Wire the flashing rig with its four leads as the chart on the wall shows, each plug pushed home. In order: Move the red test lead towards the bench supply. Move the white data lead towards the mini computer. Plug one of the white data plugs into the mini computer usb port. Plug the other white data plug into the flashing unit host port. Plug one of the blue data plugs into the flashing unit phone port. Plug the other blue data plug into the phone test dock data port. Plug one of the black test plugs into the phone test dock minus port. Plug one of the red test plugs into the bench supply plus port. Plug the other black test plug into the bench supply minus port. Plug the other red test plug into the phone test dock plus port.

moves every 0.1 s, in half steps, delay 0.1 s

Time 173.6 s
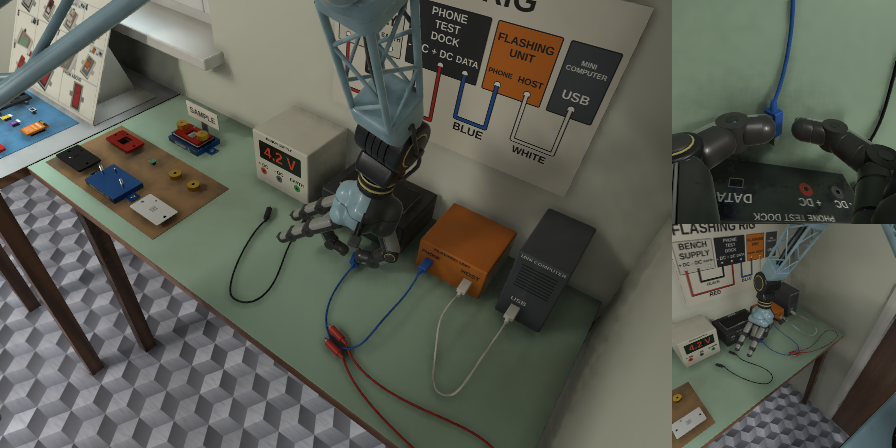C544 R513665402484598506407482533013t500481658i530625657m500517660r470625657e490503340

R492506501
R494506502
R496506502
Rt500499500
Rt500499501
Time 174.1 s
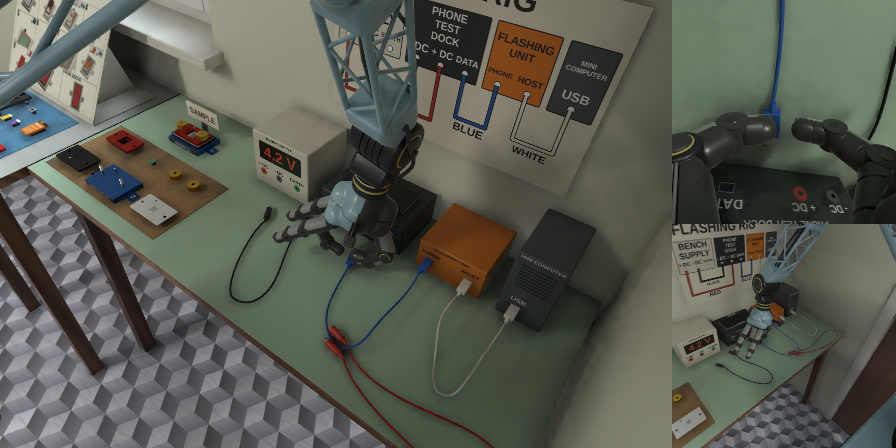C544 R512666403484598506407482533013t500481657i530625657m500517660r470625657e490503341

hold
hold
Rt500498502
hold
hold
